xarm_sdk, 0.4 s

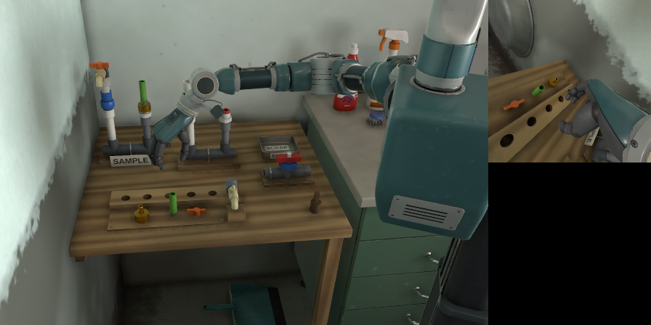R 622 -194 127, 5 -6 -100, 62 78 -2, 46, tips 15 16 124, 24 77 125, 6 78 126, -10 40 66, -21 39 60. Base. Camera 131 734 793, 25 -80 -54, -95 -32 3
arm.set_servo_cartesian([621.7, -193.8, 127.3, -179.0, 4.1, 141.7])
arm.set_gripper_position(411)
arm.move_thumb(14.8, 16.2, 124.2)
arm.move_index(23.9, 77.4, 125.5)
arm.move_middle(6.4, 77.7, 125.7)
arm.move_ring(-9.6, 40.1, 65.7)
arm.move_little(-21.4, 39.1, 59.6)
base.move(0.0, 0.0, 0.0)

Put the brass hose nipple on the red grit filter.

arm.set_servo_cartesian([649.2, -105.2, 90.8, -179.6, 0.6, 143.0])
arm.set_gripper_position(414)
arm.move_thumb(15.1, 16.2, 124.2)
arm.move_middle(6.3, 76.9, 125.7)
arm.move_ring(-9.6, 40.3, 65.2)
arm.move_little(-21.4, 39.5, 59.1)
base.move(0.1, 0.0, 0.0)
